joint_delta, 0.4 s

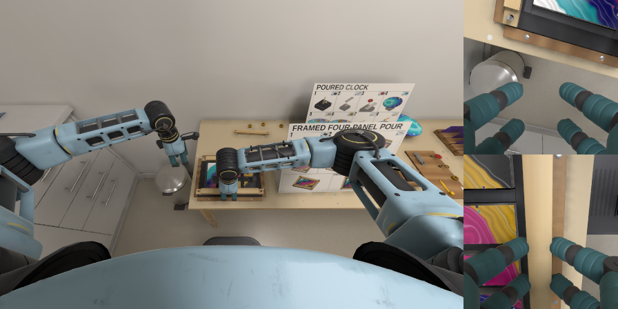R joints 69 16 -101 105 65 -80 -86, 331 11 56, 0 0 -100, -100 0 0, 14, tips 19 -16 130, 19 14 130, -19 15 130, -19 -16 130. L joints 74 52 -90 108 -103 81 -108, 441 201 121, 0 0 -100, -97 -26 0, 29, tips 18 23 131, 19 -23 131, -19 -22 131, -19 23 131. Torso joints 761. Base. Head 0 57. Camera 124 1 647, 54 0 -84, 0 -100 0

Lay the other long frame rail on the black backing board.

R490497491487489512496486t500511496i500480490m500480490r500522489 L500500500500500500500501t500500500i500500500m500500500r500500500 B500500500 E501500
